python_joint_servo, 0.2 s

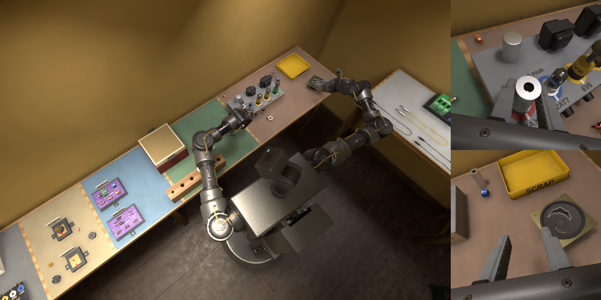R joints 112 102 -103 88 -49 3 -98, 457 -747 142, 76 -8 -65, -10 -99 0, 41. L joints 91 -16 -99 72 -42 -36 -51, 600 -255 102, 64 -49 -59, -61 -79 0, 27. Torso joints 736. Base. Camera -26 308 1279, 35 -24 -91, -56 -83 1
right.servo_j([1.951, 1.785, -1.790, 1.539, -0.862, 0.045, -1.715])
right.gripper.move(0.041)
left.servo_j([1.581, -0.285, -1.734, 1.259, -0.737, -0.630, -0.889])
left.gripper.move(0.027)
torso.move(0.736)
base.move(0.000, 0.000, 0.000)

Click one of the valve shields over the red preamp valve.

right.servo_j([1.949, 1.780, -1.796, 1.531, -0.857, 0.047, -1.715])
left.servo_j([1.566, -0.291, -1.749, 1.240, -0.718, -0.624, -0.904])
left.gripper.move(0.000)
